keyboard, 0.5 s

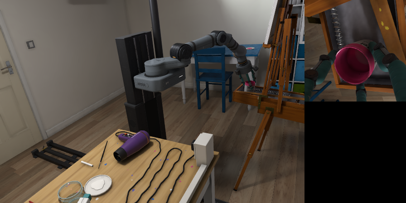R 662 655 1606, 35 92 17, -15 24 -96, 72. Base. Camera 673, -5 40 92, 99 13 0

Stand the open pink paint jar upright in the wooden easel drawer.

> f5 x8
